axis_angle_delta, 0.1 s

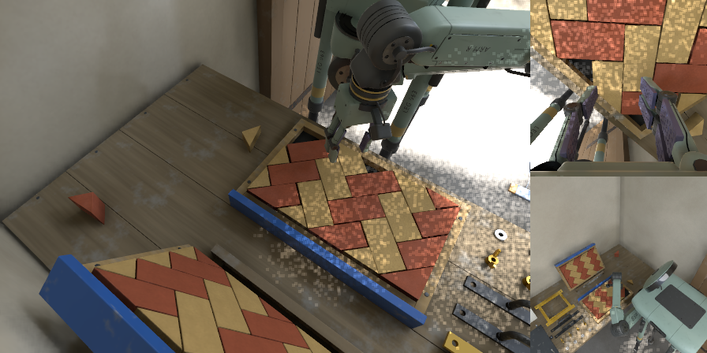R 436 103 945, 1 0 -100, 74 -67 1, 58. Base. Camera 851 210 1454, -43 -33 -84, -60 80 -1

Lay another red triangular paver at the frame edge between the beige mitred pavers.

position: 3.7 -3.3 0.4; rotation: -0.02 0.11 0.99 4.5
base: 0.0 0.0 0.0
